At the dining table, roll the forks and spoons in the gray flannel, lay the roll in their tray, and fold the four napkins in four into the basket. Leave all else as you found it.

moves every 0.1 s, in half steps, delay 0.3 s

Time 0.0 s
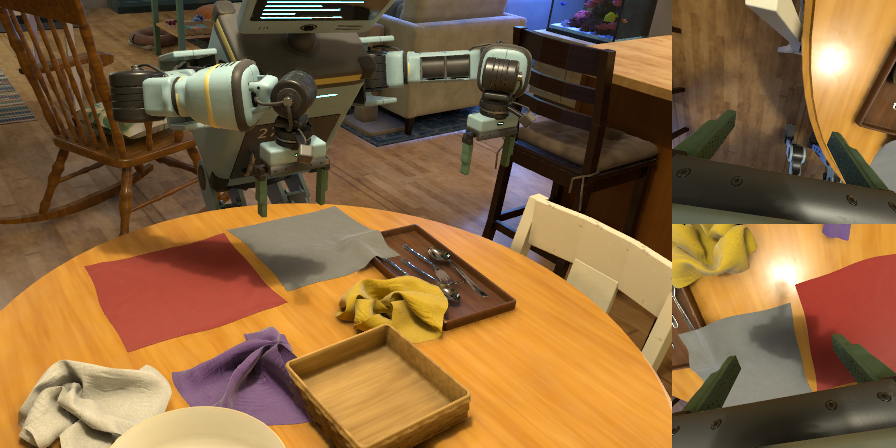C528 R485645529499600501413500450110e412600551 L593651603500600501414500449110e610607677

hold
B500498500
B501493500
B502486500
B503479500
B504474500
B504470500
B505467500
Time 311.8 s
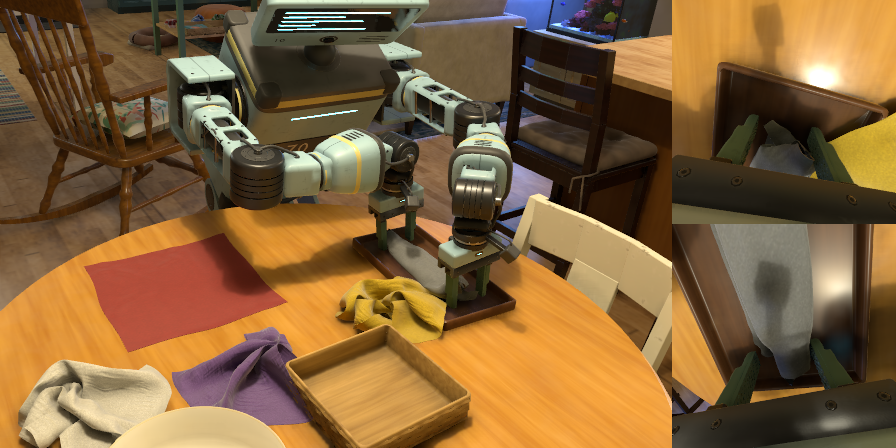C528 R541682566509599506414511450060e469625523 L571682514509599505414511450060e580620587

R500462500497500503500 L500462500497500503500
R498456499498500506500 L500456500497500503500
R498454499496500507500 L498454499496500505500
R496456499496500507500 L498454499496500507500e510472507
R498462499496500507500 L498462499498500508500
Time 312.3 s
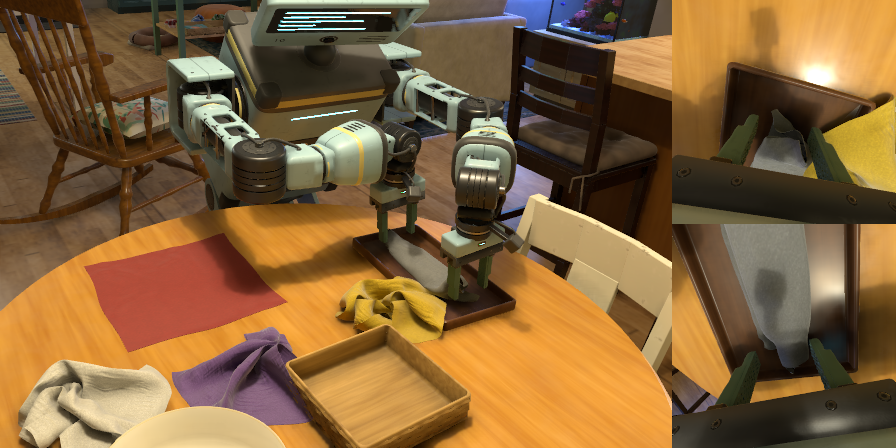C528 R541676566507600504414508450060e470623523 L571676514507600504414508450060e581618588

R498468499496500505500 L498466499496500505500
R499476498497500503500 L498476499496500505500
R498480499499500504500 L498480499
L498490499
R500496500
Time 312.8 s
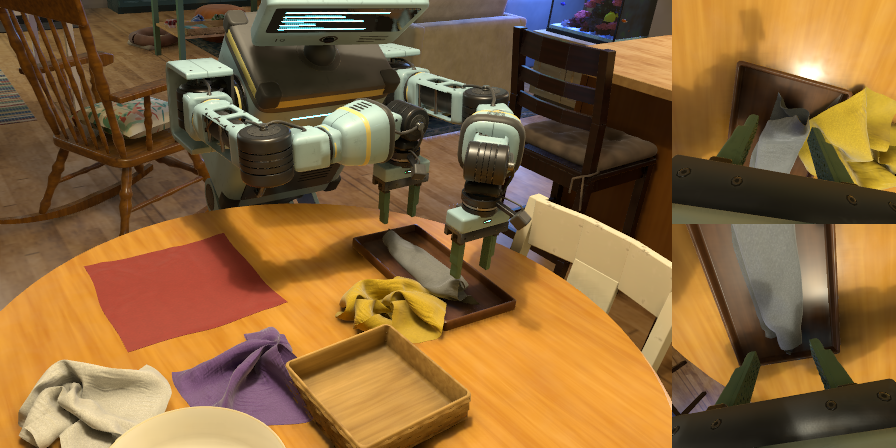C528 R540665566502600500414502450060e473616525 L570666514502600500414502450060e584612589

hold
hold
R480492488500492500470 L506492514500508500470
R458484474500486500500e455488477 L513482529500516500500
R438476462500480500500 L522474541500522500500
R428474455500474500500 L523472550500526500500
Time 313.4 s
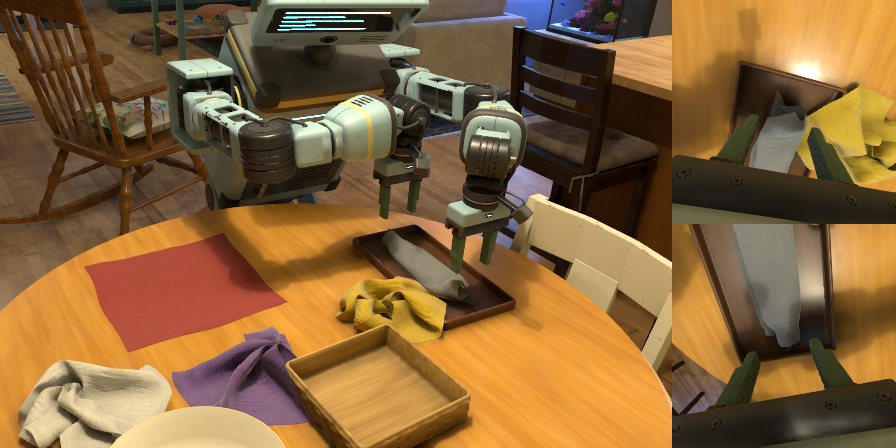C528 R540663566500600500414500450060e474614525 L570664514501600500414500450060e584611590

R423474447500472500500 L526472555500528500500
R422476445499470502500 L526476557500528500500e551484548
R423482443499470502500e412494482 L527484558502530501500e549486547
R424488444499468502500 L527488558502532501500
R427492440500466500500 L527492558500534500500
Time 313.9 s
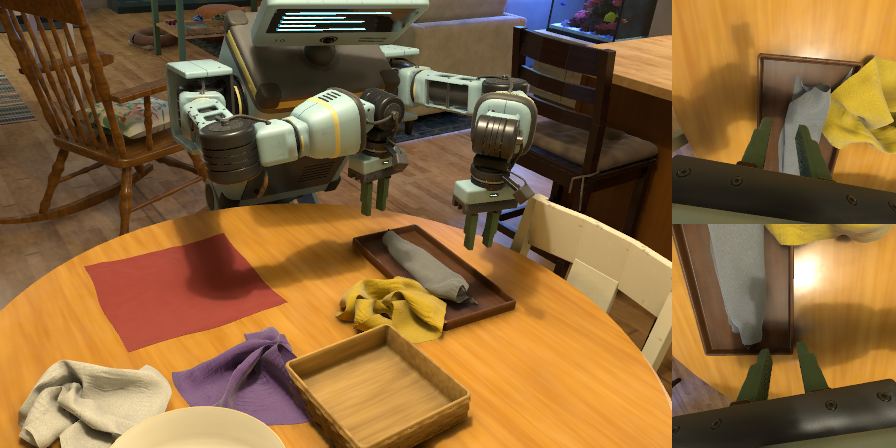C528 R524658555501600500425501434030e456612518 L575657525501600499405500468030e596608599

R430498439499466502500 L527498558500534500500
R435498434498466501500 L528498556502534501500
R438498431499464502500 L528498556502534501500
R439498427499464502500 L528498556500534500500
R444498426500466500500e428502511 L528498556500534500500
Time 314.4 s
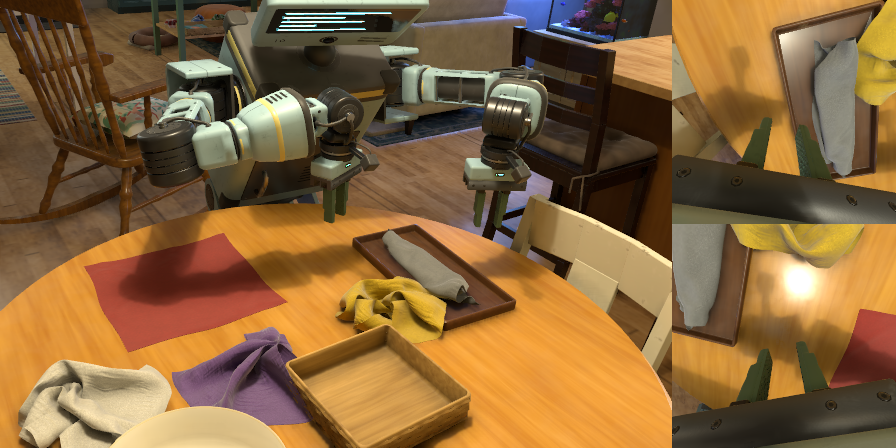C528 R504654540500600500448500414030e432613514 L582654541500600499400500498030e608607613

R446498425500466500500 L528498556502534499500
R450498426499466502500 L527498553502534499500e523500550
R459498432498470501500 L524500546500530500500e520500547
R467500441498476499500 L522500539500524500500e515500542
R474500453500480500500 L517500530500518500500
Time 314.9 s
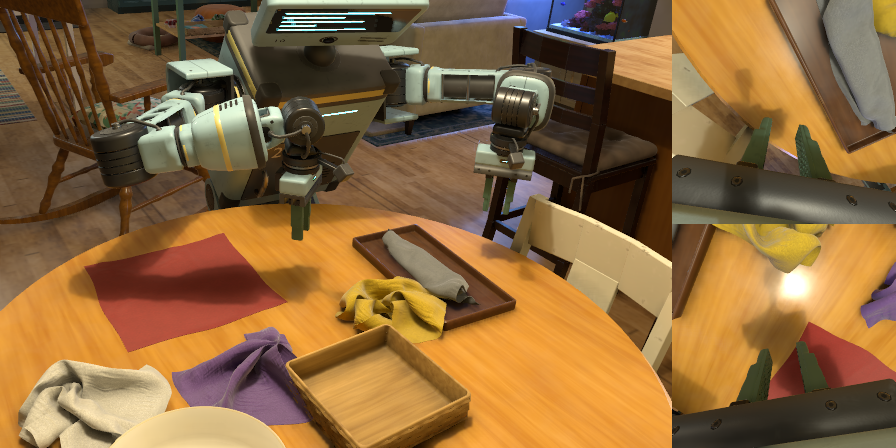C528 R490654522500600501475501403030e413615516 L589654554500600499404500526030e617608627

R481500465500486500500 L511500522500514500500
R491500481499492502500 L507500512
hold
hold
hold
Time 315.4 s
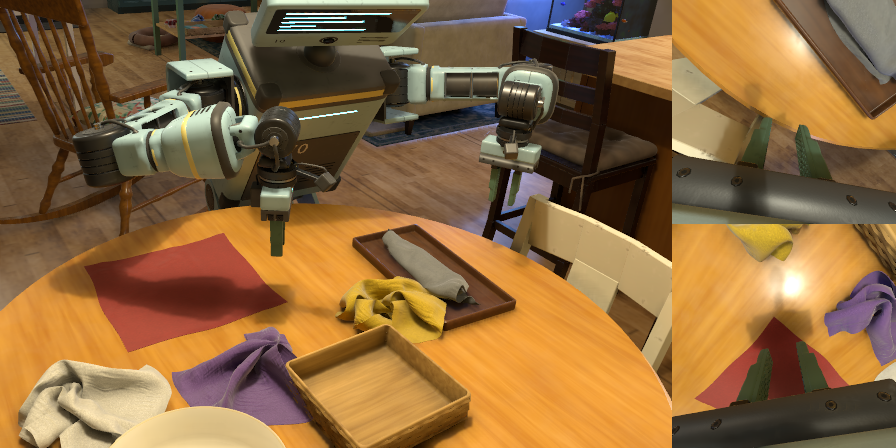C528 R480654506500600501499501400030e405616518 L594654565500600499413500549030e620609637

hold
hold
B500498500
B500493500
R498500499 B499485500
B499478500
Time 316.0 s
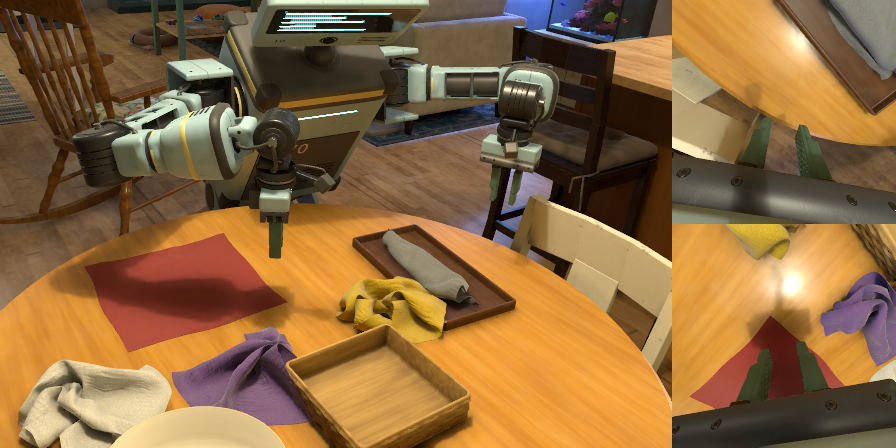C528 R480654505500600500500500400030e406616518 L595654566500600499413500550030e621609638

B499472500
B499469500
B498468500
B498468500
B498471500
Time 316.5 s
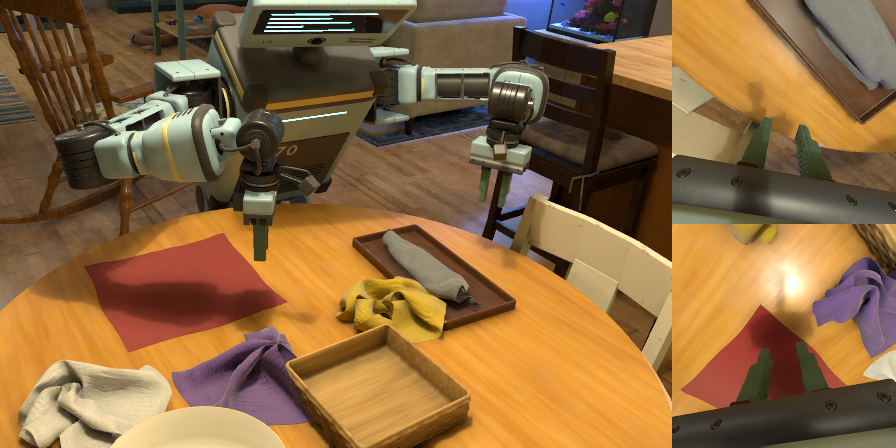C528 R472654501499600500500500400030e398616514 L587654562500600499413500550030e613609634

B499477500
B500484500
B500491500
hold
hold
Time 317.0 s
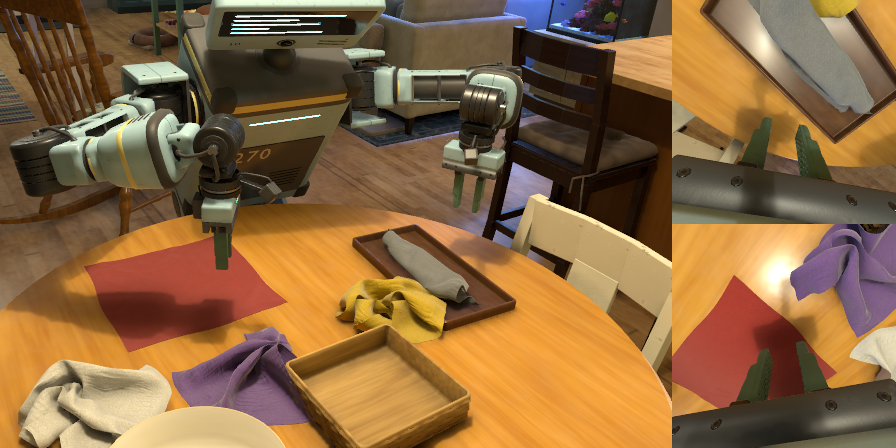C528 R457654493500600500500500400030e384616507 L572654554500600500413500550030e599609627

B500499500
B500497500
B500496500
B500495500
L500500500 B499494500
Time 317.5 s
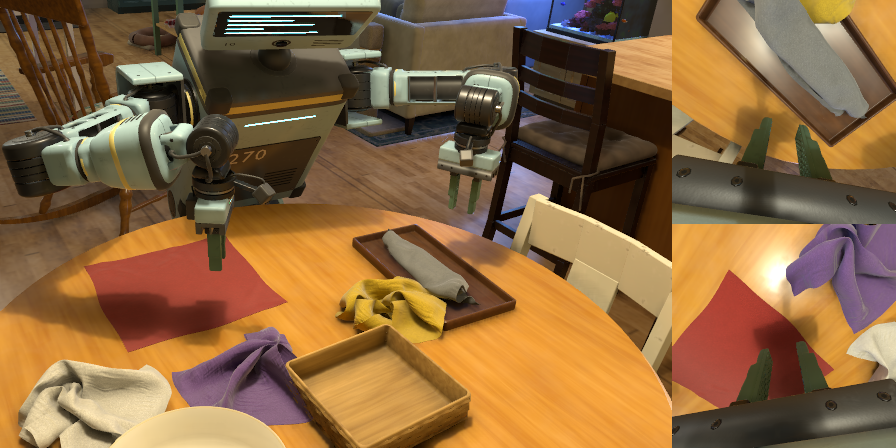C528 R456654492499600500500500400030e382616506 L571654554500600499413500550030e597609626

B499494500
B500493500
B500492500
B500491500
B499491500
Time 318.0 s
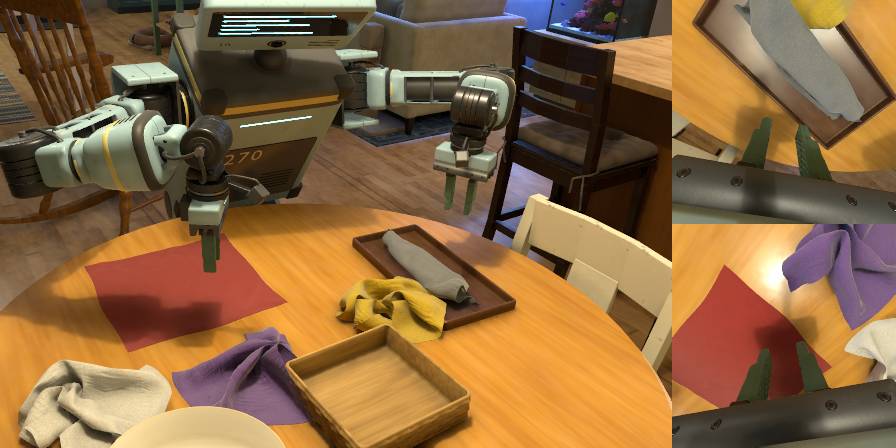C528 R453654491500600500500500400030e379616505 L568654552500600499413500550030e594609624

B499491500
B499490500
B500490500
B500489500
B500489500
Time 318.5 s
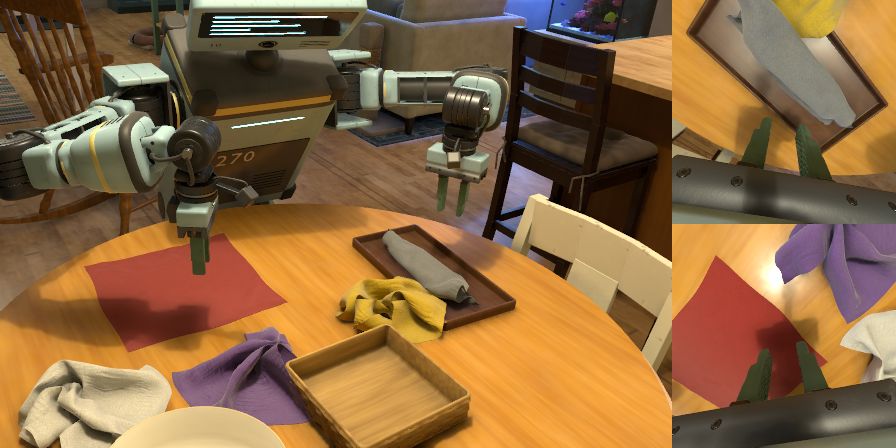C528 R449654489500600500500500400030e375616502 L564654550500600499413500550030e590609622

B499489500
B499489500
B499489500
B500490500
B500490500
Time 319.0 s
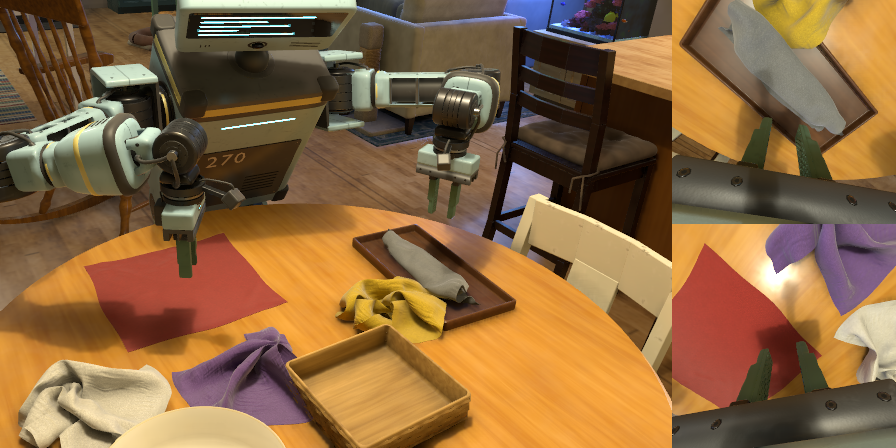C528 R444654486500600500500500400030e370616500 L559654547500600500413500550030e585609619

B500490500
B499490500
B499490500
B500491500
B500492500
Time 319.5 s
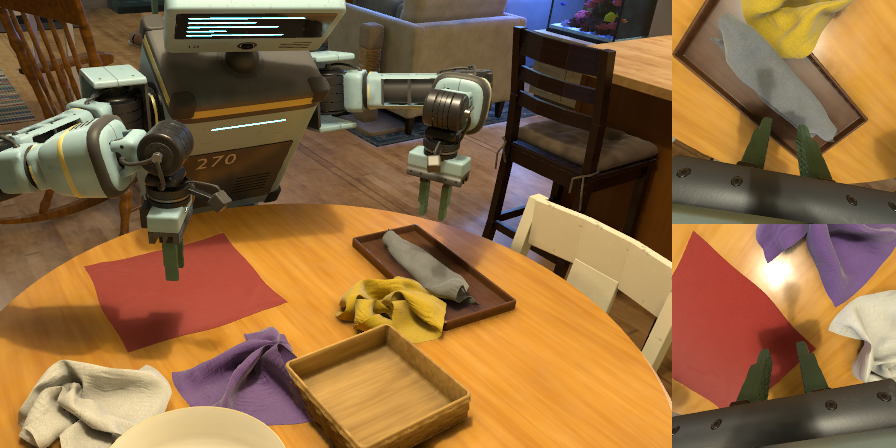C528 R439654484499600500500500400030e365616497 L554654545500600499413500550030e580609617

B500493500
B499493500
B499494500
B500494500
B500495500
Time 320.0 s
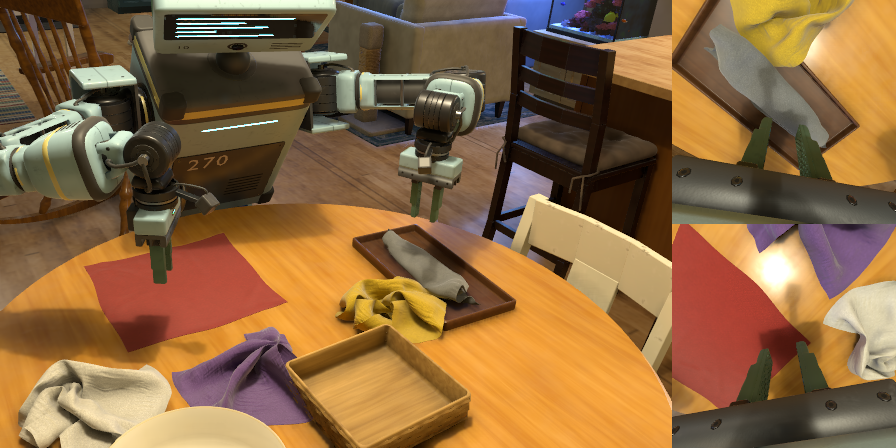C528 R435654481500600500500500400030e361616495 L550654542500600500413500550030e576609615

B500496500
hold
B500499500
hold
hold
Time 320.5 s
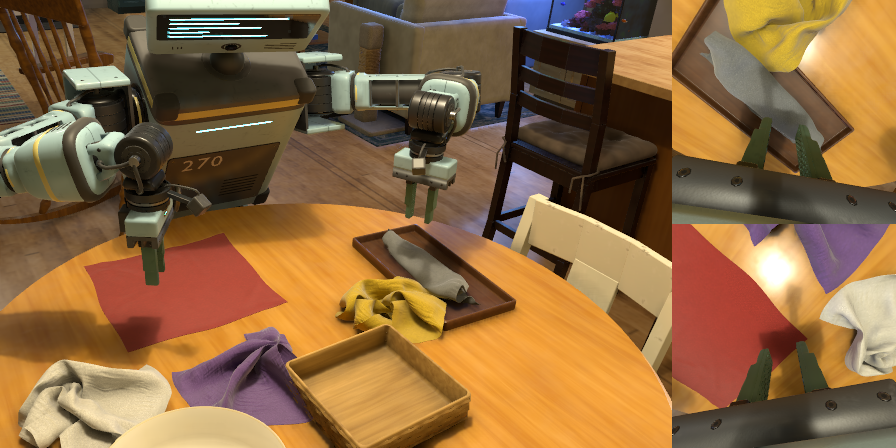C528 R433654480500600500500500400030e358616494 L548654541500600500413500550030e573609613

hold
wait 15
B494495500
B483488500
B473481500
B471479500
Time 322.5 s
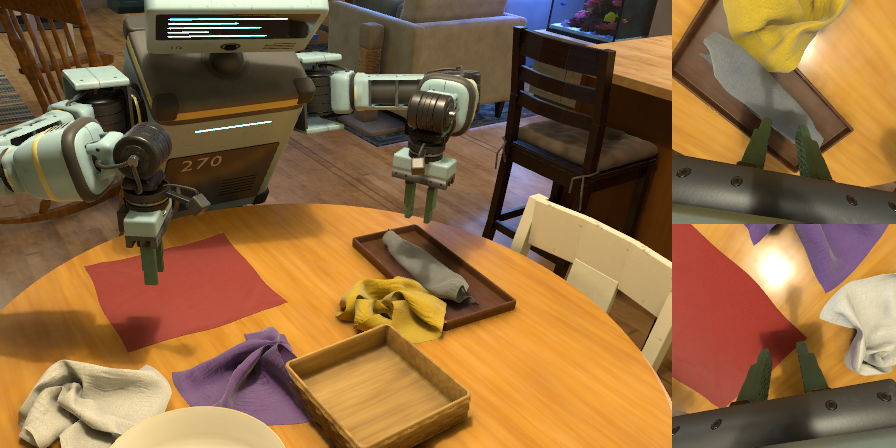C528 R432654480499600500500500400030e358616494 L547654541500600499413500550030e573609613

B477483500
B489492500
B499495500
B502492500
B502485500
